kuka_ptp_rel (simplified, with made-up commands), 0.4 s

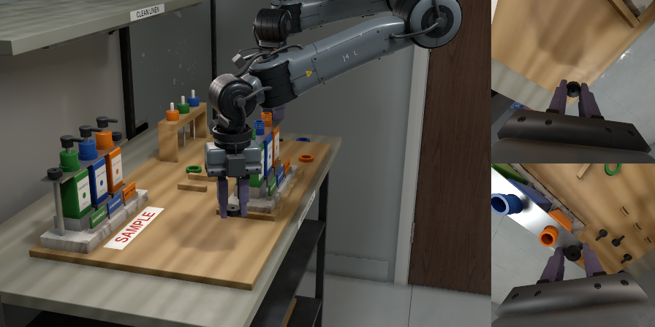R joints 2 5 -26 87 -55 -83 -152, 343 -67 173, 0 0 -100, 79 -61 0, 37. L joints -12 -9 23 89 13 -74 80, 300 357 107, 0 1 -100, -89 -46 -1, 25. Torso joints 786. Base. Camera -42 1366 580, 28 -90 -34, -95 -30 0

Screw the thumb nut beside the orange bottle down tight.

R: PTP_REL {A1 -0.06, A2 -0.02, A3 0.05, A4 0.06, A5 -0.04, A6 -0.05, A7 0.00}
L: PTP_REL {A1 -2.97, A2 4.76, A3 -24.93, A4 9.37, A5 26.32, A6 -8.02, A7 20.64}
L: GRIP(0.7)
